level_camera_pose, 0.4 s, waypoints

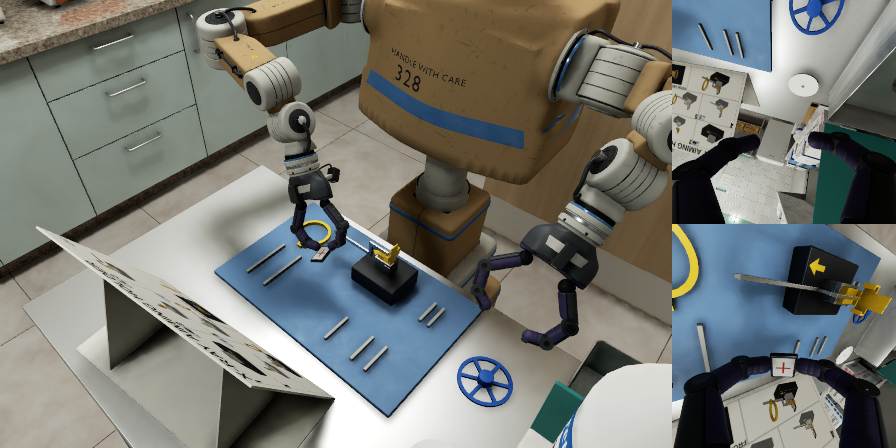R -22 672 637, 24 84 -49, 74 -49 -47, 24, tips 0 -21 130, 0 19 130. L 213 549 387, -55 74 -39, 78 28 -56, 49, tips 0 33 130, 0 -33 130. Base. Camera 768, 0 69 73, 100 0 0
R495668409524584451574451453024t500500500i500500500 L553637347445574461578528444049t500500500i500500500 B500500500

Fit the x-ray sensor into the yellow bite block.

R502663409544570444521431431009t500506497i500491496 Lt500500499
